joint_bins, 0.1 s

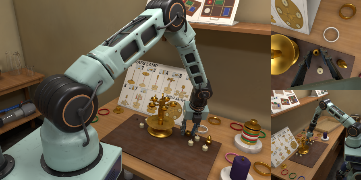R joints 26 56 -7 92 50 28 87, 577 -241 36, 32 12 -94, 34 -94 -1, 37. Torso joints 409. Base. Camera -314 -284 624, 86 31 -41, 35 -94 2

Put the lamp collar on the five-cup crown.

128 128 128 128 128 128 128 32 128 128 128 128
